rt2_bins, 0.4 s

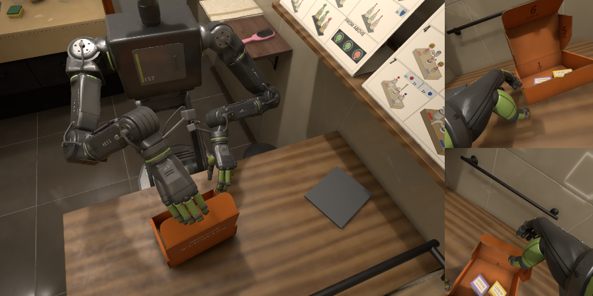R 605 -11 1125, 13 25 -96, 97 18 18, 54, tips 14 13 124, 21 81 125, 4 82 126, -13 82 122, -28 84 109. L 447 84 893, 37 -34 -86, -93 -20 -32, 56, tips 15 -11 124, 23 -82 125, 6 -83 125, -10 -40 66, -22 -40 59. Base. Camera 895 -55 1734, -56 20 -81, 30 95 3

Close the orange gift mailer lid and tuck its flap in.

0 143 137 108 125 182 129 97 129 127 128 128 129 128 128 129 128 128 129 128 128 129 128 128 128 128 128 128 128 146 128 128 128 128 128 128 128 128 128 128 128 128 128 128 128 128 128 128
